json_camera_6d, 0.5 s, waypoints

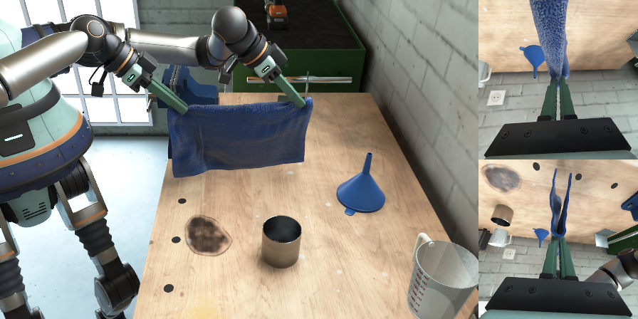R -124 -112 920, 68 53 50, -13 -59 79, 4. L 129 -128 940, 65 56 51, -13 -58 80, 5. Camera 652, 0 -81 -58
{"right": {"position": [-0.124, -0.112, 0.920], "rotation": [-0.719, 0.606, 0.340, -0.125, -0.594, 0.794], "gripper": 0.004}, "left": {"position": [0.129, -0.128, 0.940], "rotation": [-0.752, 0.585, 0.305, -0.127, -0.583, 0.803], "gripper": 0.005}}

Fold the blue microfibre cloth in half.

{"right": {"position": [-0.123, -0.068, 0.928], "rotation": [-0.713, 0.614, 0.339, -0.133, -0.593, 0.794], "gripper": 0.000}, "left": {"position": [0.129, -0.085, 0.946], "rotation": [-0.745, 0.590, 0.309, -0.128, -0.582, 0.803], "gripper": 0.000}}
